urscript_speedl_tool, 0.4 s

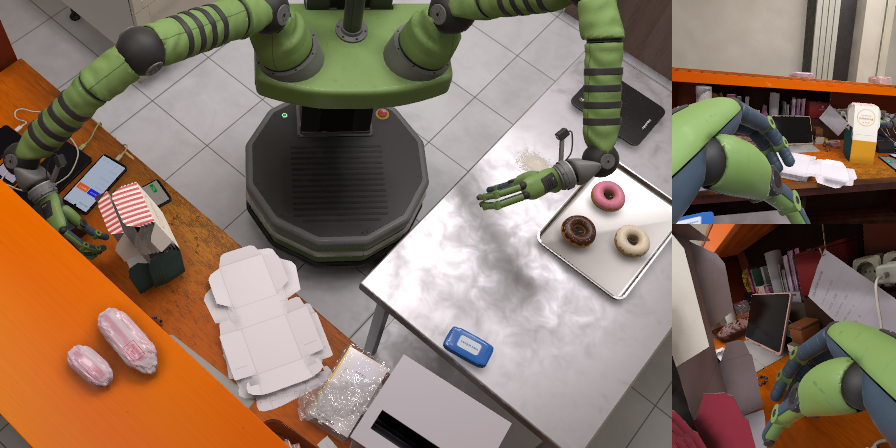R -427 1670 837, 74 65 -18, -3 -23 -97, 23, tips 15 22 147, 23 60 144, 6 60 144. L 441 1522 908, -76 64 9, 49 48 73, 50, tips 15 -9 146, 23 -74 144, 6 -74 144. Camera 1765, 6 88 47, 100 -7 0

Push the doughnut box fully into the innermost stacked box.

speedl(in_tool([0.042, 0.063, 0.066, 0.35, 0.30, -0.11]), a=5) # right
rq_move(204) # right
set_thumb([0.000, 0.000, 0.000]) # right
set_index([0.000, 0.000, 0.000]) # right
set_middle([0.000, 0.000, 0.000]) # right
speedl(in_tool([0.000, 0.000, 0.000, 0.00, 0.00, 0.00]), a=5) # left
rq_move(147) # left
set_thumb([0.000, 0.000, 0.000]) # left
set_index([0.000, 0.000, 0.000]) # left
set_middle([0.000, 0.000, 0.000]) # left
